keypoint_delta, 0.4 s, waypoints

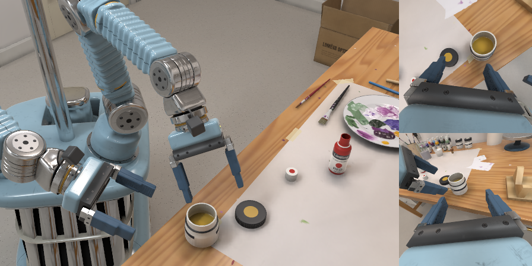R -111 616 507, 90 34 -26, -28 0 -96, 90. L 25 620 564, 31 80 -52, -95 30 -10, 90. Camera 683, 0 65 76, 100 0 0

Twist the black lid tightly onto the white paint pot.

R543505517501501499500500499 L561483458467531619456546516
